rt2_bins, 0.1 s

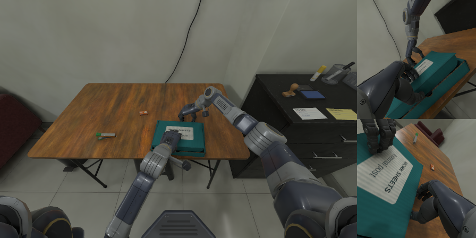R 629 -54 38, 1 0 -100, 16 99 0, 40, tips 14 19 124, 21 74 126, 4 74 125, -12 74 121, -28 76 110. L 450 10 78, 35 -11 -93, -88 29 -37, 42, tips 15 -18 124, 21 -75 125, 4 -74 125, -12 -75 122, -28 -77 109. Base. Head 0 48. Camera 112 0 638, 67 0 -74, 0 -100 0

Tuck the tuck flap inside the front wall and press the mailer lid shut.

0 128 128 128 128 128 128 147 128 128 128 128 128 128 128 128 128 128 128 128 128 128 128 128 128 126 127 127 128 185 128 128 128 128 128 128 128 128 128 128 128 128 128 128 128 128 128 128 128 128
